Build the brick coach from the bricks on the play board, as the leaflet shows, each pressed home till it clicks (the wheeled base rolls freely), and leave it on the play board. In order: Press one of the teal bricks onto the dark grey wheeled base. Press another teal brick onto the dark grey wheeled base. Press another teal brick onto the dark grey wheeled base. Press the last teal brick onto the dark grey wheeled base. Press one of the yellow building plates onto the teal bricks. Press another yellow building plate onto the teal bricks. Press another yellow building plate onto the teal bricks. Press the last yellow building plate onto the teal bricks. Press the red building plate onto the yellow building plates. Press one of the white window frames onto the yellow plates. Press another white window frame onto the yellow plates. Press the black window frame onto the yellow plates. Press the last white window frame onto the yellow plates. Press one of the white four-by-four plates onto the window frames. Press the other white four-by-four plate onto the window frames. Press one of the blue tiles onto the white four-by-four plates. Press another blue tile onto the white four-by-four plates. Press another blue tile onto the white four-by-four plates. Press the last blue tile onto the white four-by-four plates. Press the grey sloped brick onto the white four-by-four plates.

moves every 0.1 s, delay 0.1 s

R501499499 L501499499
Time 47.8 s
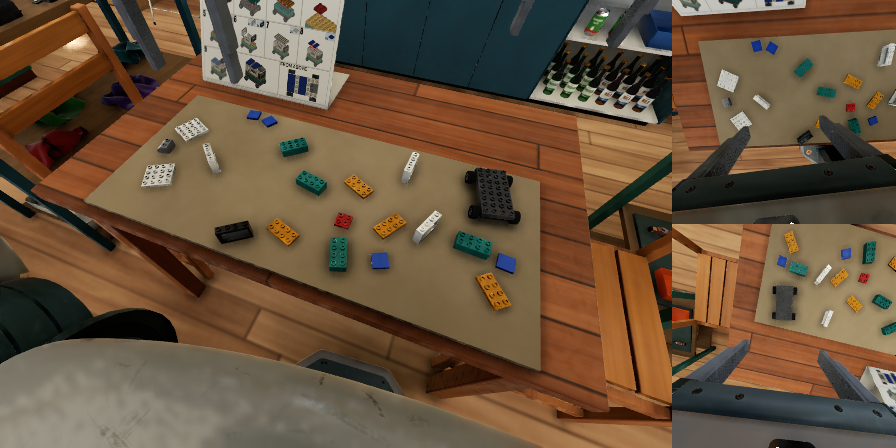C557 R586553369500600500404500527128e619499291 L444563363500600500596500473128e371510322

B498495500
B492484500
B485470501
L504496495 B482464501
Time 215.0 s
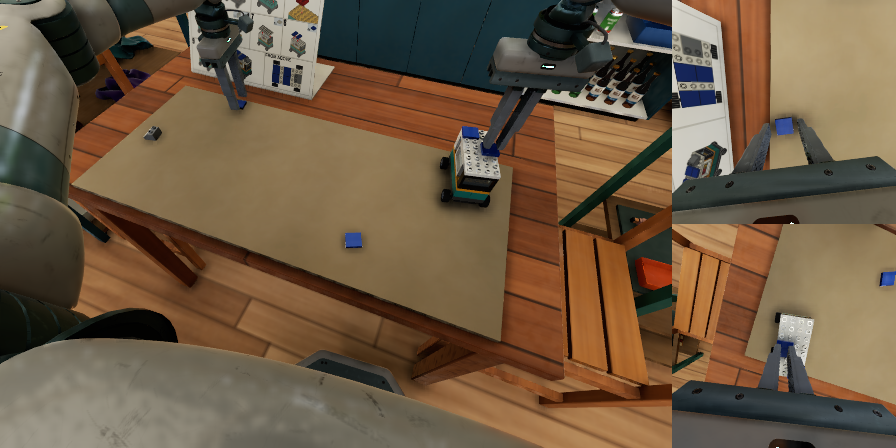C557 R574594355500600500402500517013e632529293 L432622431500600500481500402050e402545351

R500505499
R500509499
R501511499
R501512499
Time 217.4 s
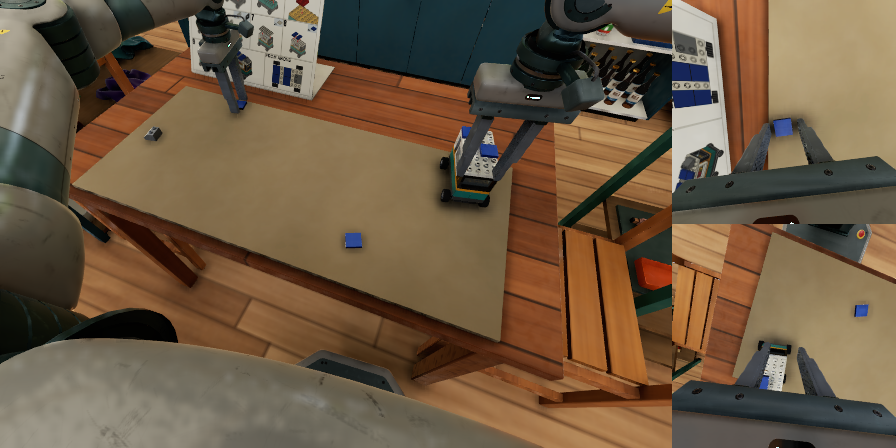C557 R559594333501600501402500517050e633525291 L431624430500600500481500402050e401546350

R456522429e485502516 L501499499500500500460
R464517441e484500516 L501499499500500500490
R473512456 L500499499500500500490
R484507474 L500499499500500501490
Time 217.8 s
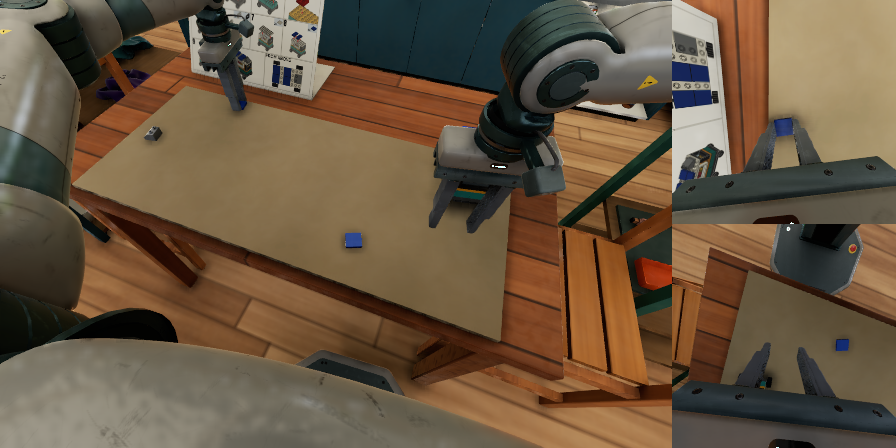C557 R545601311501600501402500517050e628525297 L431624430501600500481500402031e402546351

hold
L500495499
L502489498
L509478495
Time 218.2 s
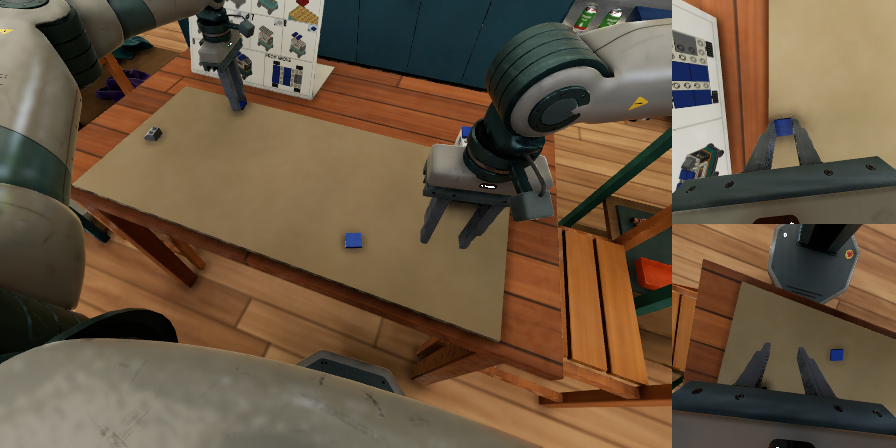C557 R543602308500600500402500517050e626525298 L431624430500600500481500402031e402546351

L520469490
L539461482
L557458474e509476501
L572457468e516476504
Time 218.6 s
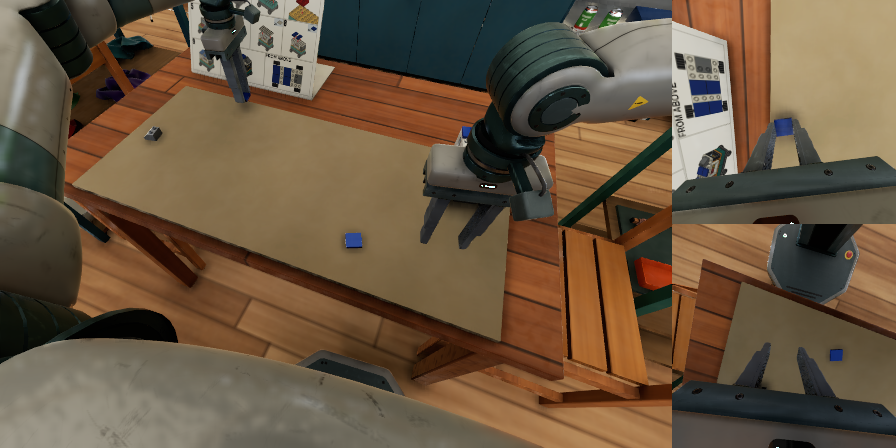C557 R543602308500600500402500517050e626525298 L441613426500600501481500402031e402540350

L579457464e523476506
L582457463e531475508
L582457463e536475508
L582458463e541476508
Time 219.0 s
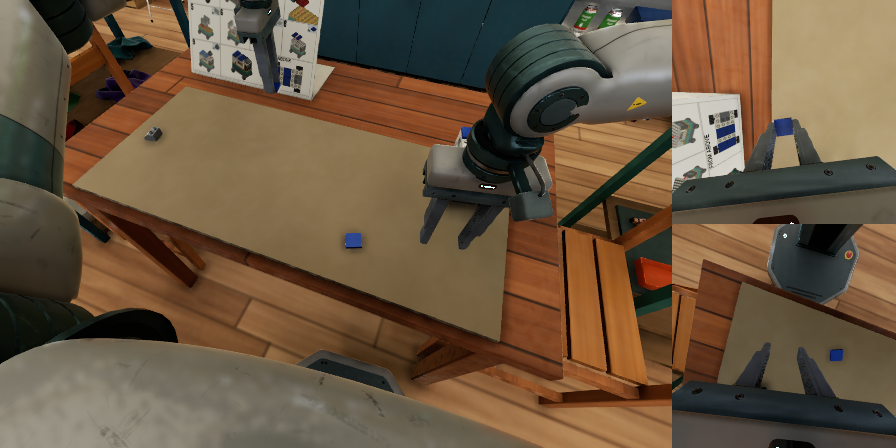C557 R543602308500600500402500517050e626525298 L466599415499600501481500402031e409531352

L582460463e546478508
L583467463e549481507
L583476463e553485507
L582486463e557491507
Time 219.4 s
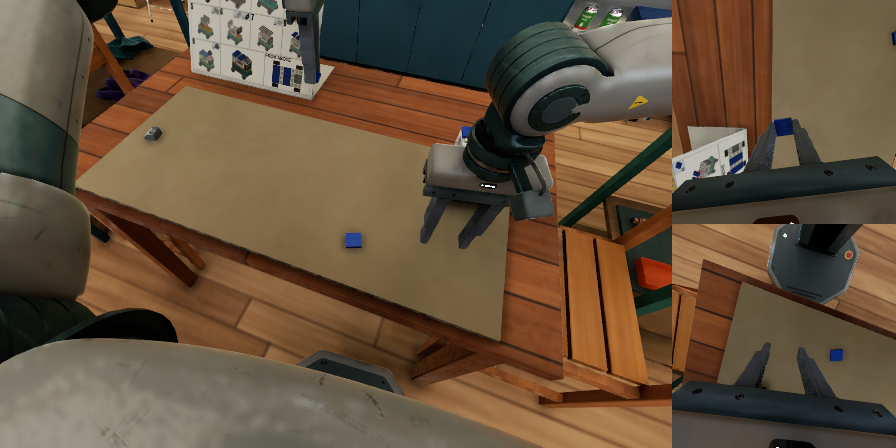C557 R543602308500600500402500517050e626525298 L493588404499600500481500402031e423524354

L582493463e559494505
L582497463500499499500e562496503
L582498464e564496500
L582499463e568499498
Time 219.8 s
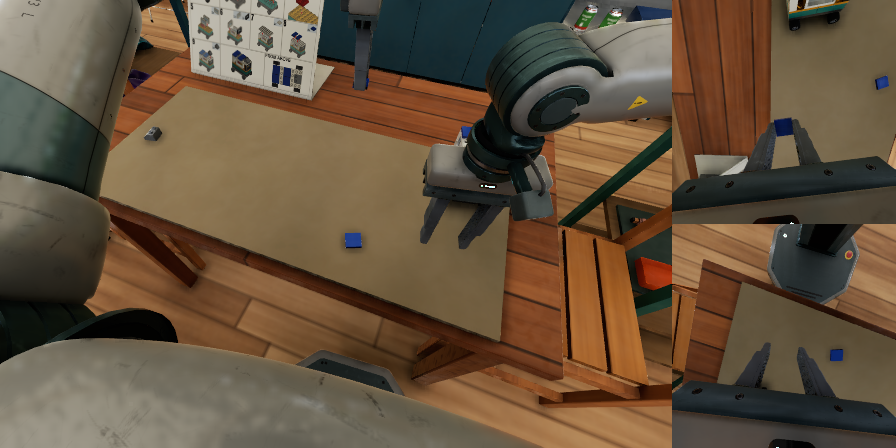C557 R543602308500600500402500517050e626525298 L516587394499600500482500402031e437522355

L582499463e571500494
L582500463e573501490
L582500464e576504486
L582502464e578506481
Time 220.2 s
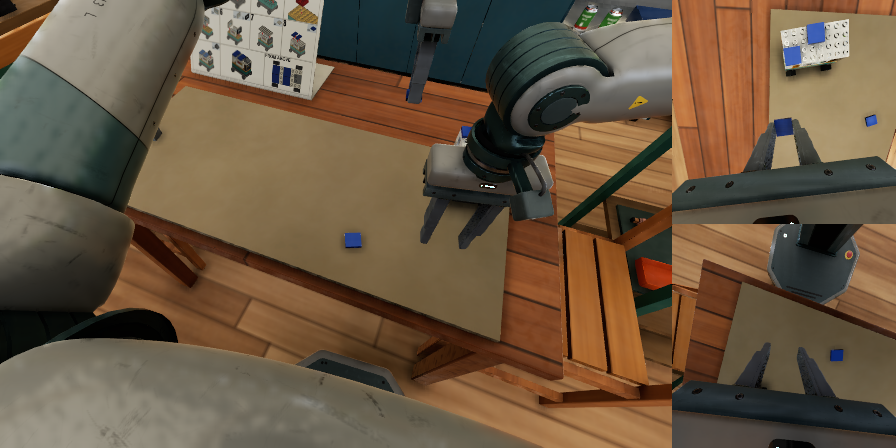C557 R543602308500600500402500517050e626525298 L545587381499600500482500402031e465521353

L580506464e578510477
L573514467e572514475
L562521472e562517476
R499499499 L542521480e543517483
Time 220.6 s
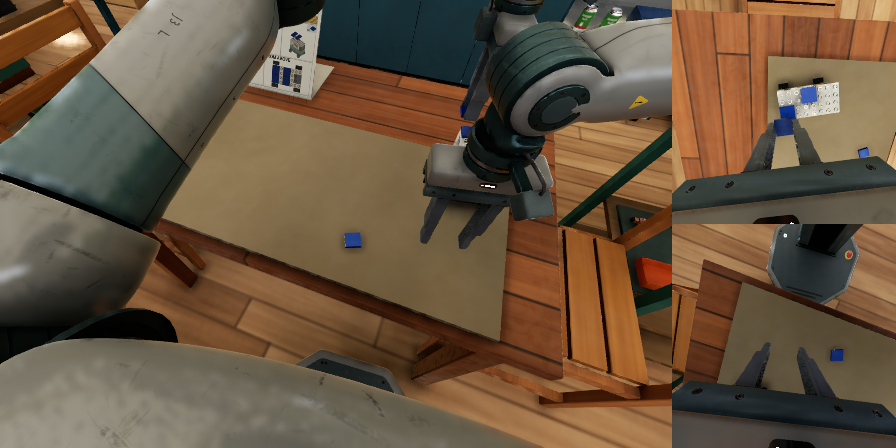C557 R543602308500600500402500517050e626525298 L570590370499600500482500402031e488524345

L524516488
L509509494
L502504498
hold
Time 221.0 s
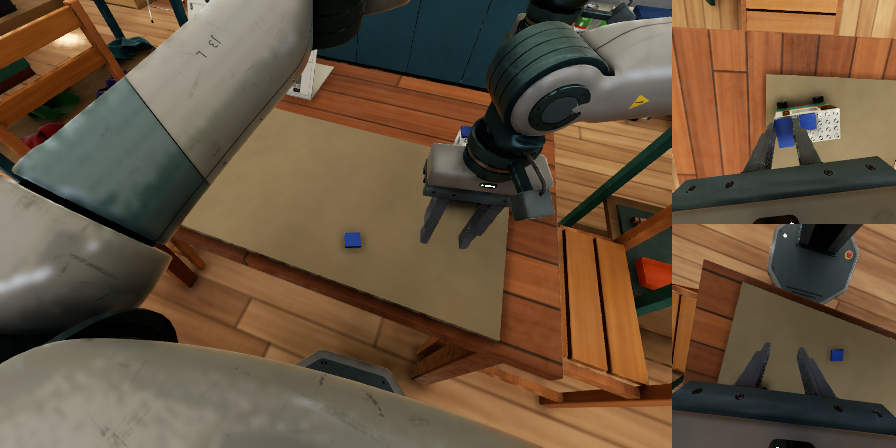C557 R543602308500600500402500517050e626525298 L576595367500600500482500402031e494527343

hold
hold
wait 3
R498499500 L497499500
R497499500
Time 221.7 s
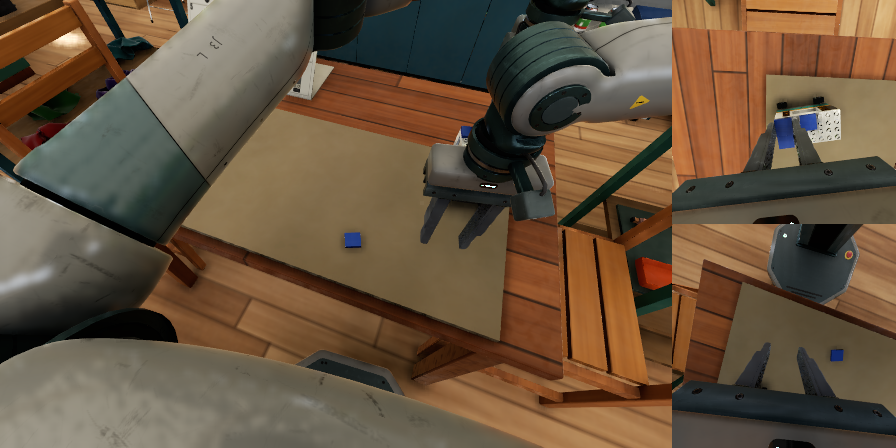C557 R543602308500600500402500517050e626525298 L576595368500600500482500402031e494527343

L497499500
hold
L498499499
hold
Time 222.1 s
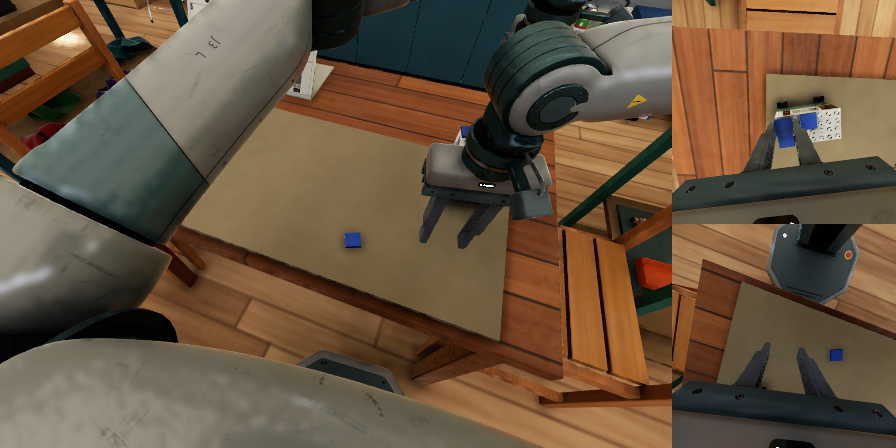C557 R542602308500600500402500517050e625525298 L576595368500600500482500402031e494527343

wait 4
L499501499
L499504500500499500500
L499505500
L499504500
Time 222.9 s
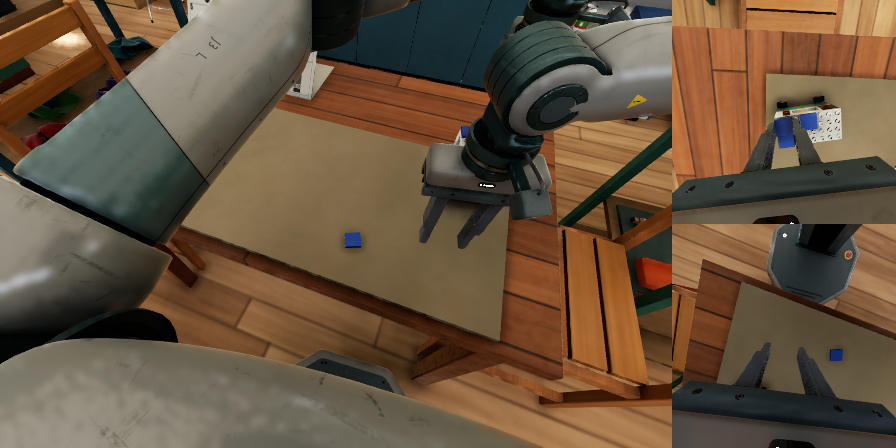C557 R542602308500600500402500517050e625525298 L576596368500600500483500402031e494528343

hold
L498501499
hold
L498501499
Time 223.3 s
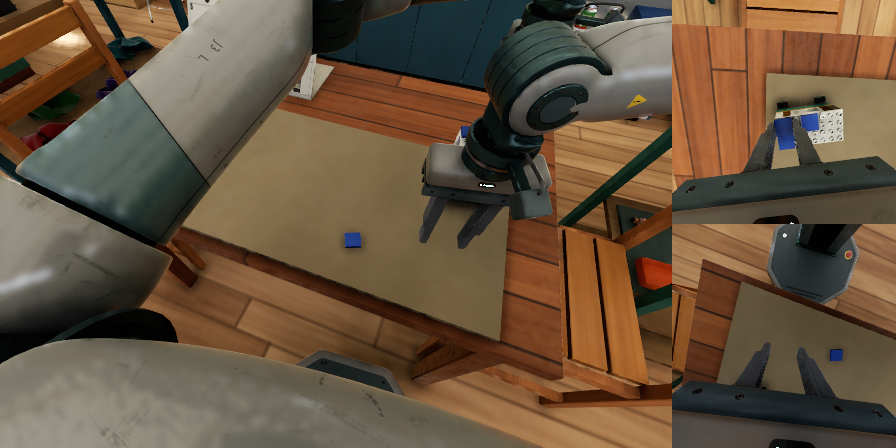C557 R542602308500600500402500517050e625525298 L576597368500600500483500401031e494528343

hold
L498501499500500500510
L498500499500500500509
hold
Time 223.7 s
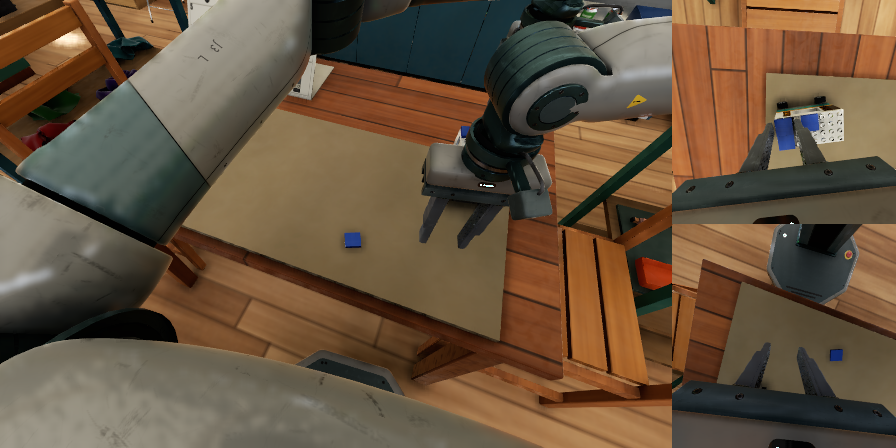C557 R542602308500600500402500517050e625525298 L575597368500600500483500401041e494528343

hold
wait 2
L499497499
L499493499
L499489499
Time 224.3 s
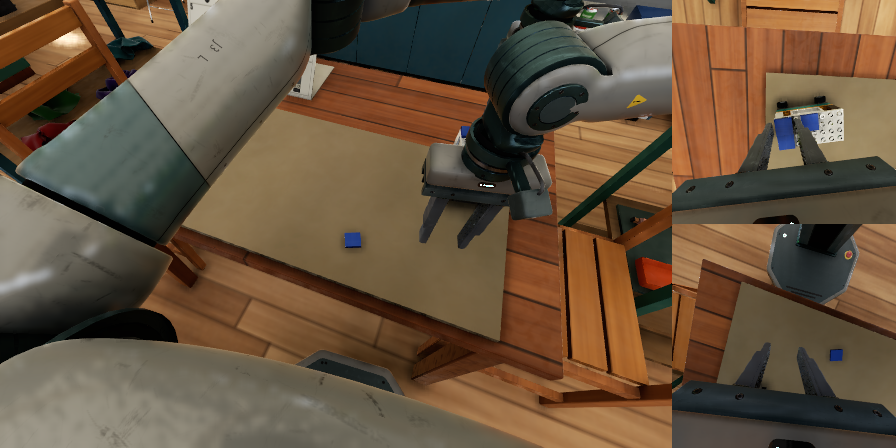C557 R542602308500600500402500517050e625525298 L575597368500600500483500401040e494528343

L499489499
L499493499500500500473
hold
L498500500
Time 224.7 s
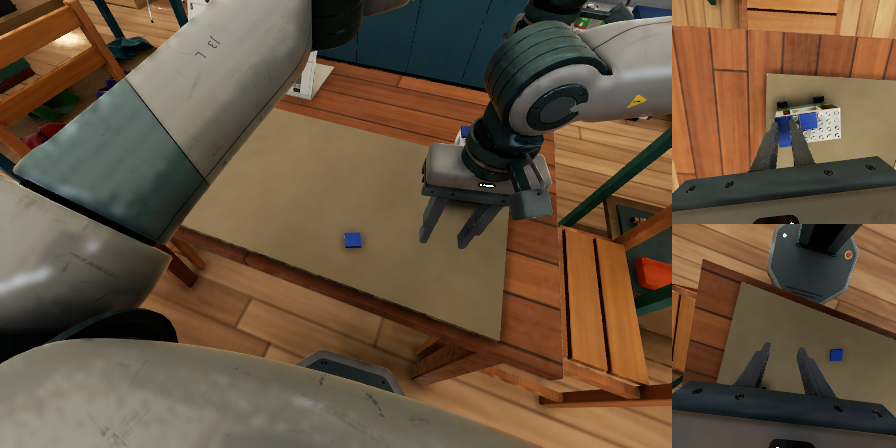C557 R542602308500600500402500517050e625525298 L576594368500600500483500401013e494527343

L498503500
L498506499
L498509499
L499511499
